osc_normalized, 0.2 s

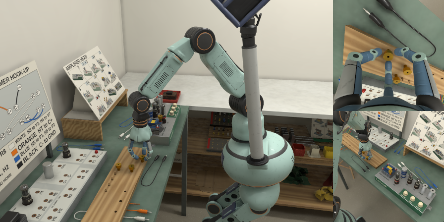R 367 295 910, 0 0 -100, -7 100 0, 33, tips 0 -26 146, 21 12 147, -20 12 147. Base. Camera -87 1375 1668, 27 -86 -42, -96 -29 -1

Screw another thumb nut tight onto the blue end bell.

[0.001, 0.000, -0.018, 0.000, 0.000, 0.000, 0.67, 0.000, 0.013, 0.000, -0.016, -0.009, 0.000, 0.016, -0.009, 0.000, 0.000, 0.000, 0.000]
